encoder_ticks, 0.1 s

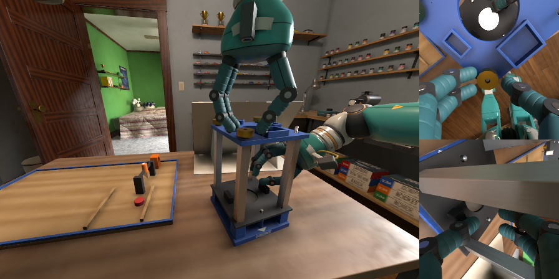R joints 72 33 -56 58 -59 71 97, 527 13 97, -23 78 -58, -17 56 81, 22, tips 0 -20 145, 12 19 146, -12 19 146. L joints 104 46 -71 104 -79 93 -18, 418 48 245, -1 0 -100, -16 -99 0, 28, tips 0 23 145, 12 -22 146, -12 -22 147. Torso joints 469. Base. Head 19 17. Camera 195 31 285, 90 32 -30, 33 -94 0
2870,2419,1409,2711,1378,2854,3151,22,0,-20,145,12,19,146,-12,19,146,3233,2570,1240,3231,1147,3103,1838,28,0,23,145,12,-22,146,-12,-22,147,469,0,0,2048,2269,2244

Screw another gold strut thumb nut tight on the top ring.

2869,2418,1407,2709,1376,2854,3150,30,0,-28,147,12,19,146,-12,19,146,3246,2574,1224,3226,1156,3090,2166,28,0,23,145,12,-22,146,-12,-22,147,469,0,0,2048,2269,2244
